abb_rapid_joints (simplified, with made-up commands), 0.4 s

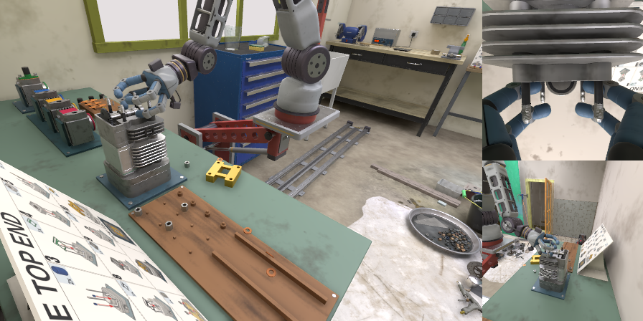R joints 112 26 135 -28 -52 -81, 144 -588 224, 1 -93 -36, 100 1 0, 50, tips 19 -34 131, 18 33 130, -18 25 131, -18 -24 131. Torso joints 395. Camera 717 -840 445, -53 66 -53, 75 66 7
MoveAbsJ [112.5,26.2,134.9,-27.9,-51.8,-80.8], v10, fine, tool0;
g_MoveTo 50.2;
Set_thumb [18.5,-33.5,131.2];
Set_index [18.4,32.7,129.9];
Set_middle [-18.4,24.5,130.8];
Set_ring [-18.4,-24.3,130.6];
Set_torso [394.7];

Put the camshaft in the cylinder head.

MoveAbsJ [112.8,24.5,135.4,-28.7,-50.8,-79.9], v30, fine, tool0;
g_MoveTo 39.6;
Set_thumb [18.5,-28.4,130.6];
Set_index [18.4,26.2,131.1];
Set_middle [-18.4,25.5,130.9];
Set_ring [-18.4,-26.5,130.4];
